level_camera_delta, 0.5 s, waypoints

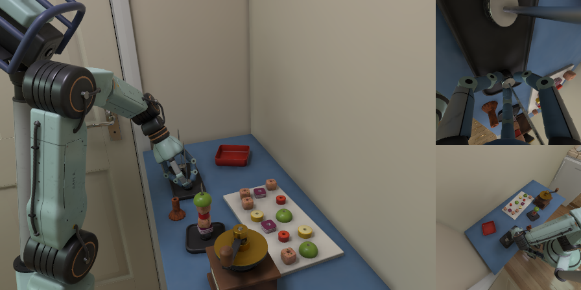R -125 572 930, 43 89 -16, 83 -45 -32, 23, tips 0 -20 146, 17 9 146, -18 8 147. Base. Camera 605, -2 44 90, 100 5 0

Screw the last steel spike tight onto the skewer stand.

R502500500500500500509t500496500i503503500m497502500
